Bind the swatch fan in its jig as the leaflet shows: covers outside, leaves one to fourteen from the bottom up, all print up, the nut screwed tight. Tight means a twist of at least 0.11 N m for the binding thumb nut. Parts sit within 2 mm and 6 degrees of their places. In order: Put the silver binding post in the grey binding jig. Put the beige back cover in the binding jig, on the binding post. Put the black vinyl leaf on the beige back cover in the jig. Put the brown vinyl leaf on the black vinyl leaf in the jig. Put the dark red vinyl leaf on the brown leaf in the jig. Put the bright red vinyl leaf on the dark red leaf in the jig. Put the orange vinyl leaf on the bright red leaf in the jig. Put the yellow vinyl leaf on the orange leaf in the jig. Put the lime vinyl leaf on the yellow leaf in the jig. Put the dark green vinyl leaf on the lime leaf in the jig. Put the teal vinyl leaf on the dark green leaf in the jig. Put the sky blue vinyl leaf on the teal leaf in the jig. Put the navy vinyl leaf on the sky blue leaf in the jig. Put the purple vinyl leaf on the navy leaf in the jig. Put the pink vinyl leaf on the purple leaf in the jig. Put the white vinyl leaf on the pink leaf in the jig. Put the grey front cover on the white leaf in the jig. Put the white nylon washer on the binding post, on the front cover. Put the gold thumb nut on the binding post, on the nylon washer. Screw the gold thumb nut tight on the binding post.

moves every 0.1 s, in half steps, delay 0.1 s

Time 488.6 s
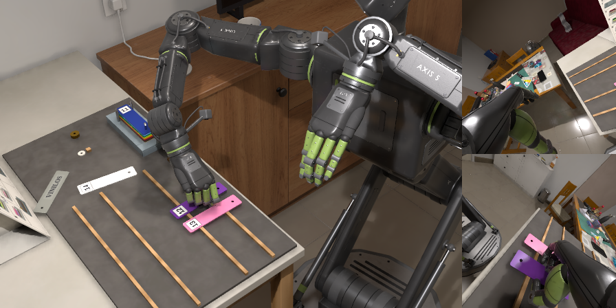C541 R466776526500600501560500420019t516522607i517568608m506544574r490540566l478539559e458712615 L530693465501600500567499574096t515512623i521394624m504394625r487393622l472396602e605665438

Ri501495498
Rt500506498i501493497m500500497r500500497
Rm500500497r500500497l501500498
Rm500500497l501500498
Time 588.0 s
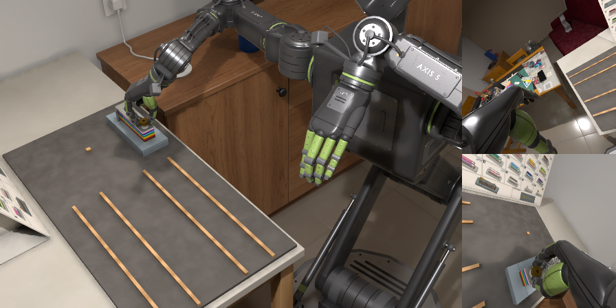C541 R427757583500600499407500538016t514531624i524562626m507562625r490543556l478542551e483712644 L530693465500600500567499574096t515512623i521394624m504394625r487393622l472396602e605666438

R502498500502536500500i498493497
R502498500502520500500t503512497
hold
Rt503514496i499492498
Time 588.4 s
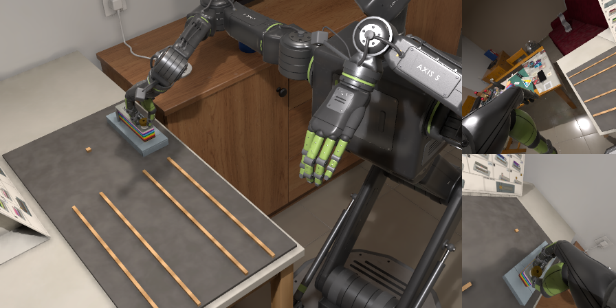C541 R427757583500600500415500553016t515531624i524562625m506562625r490543556l478542551e478712640 L530693465500600500567499574096t515512623i521394624m504394625r487393622l472396602e605666438

hold
Rt503512496i499494498m499495497
Rt501505499i499498499m500498499
Rt500499500i499501500m500501500
Rt500497500i499503500m501503500
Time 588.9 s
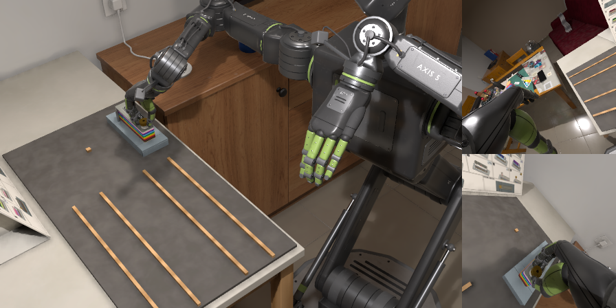C541 R427757583500600500415500553016t515531624i524562625m506562625r490543556l478542551e478712640 L530693465500600500567499574096t515512623i521394624m504394625r487393622l472396602e605666438

Rt500495500i500505500m500505500
Rt500491500i500509500m500509500r500498503l500499501
Rt500493500i500507500r500498506l500498505
Rt500496500m500504500r500498506l500499504
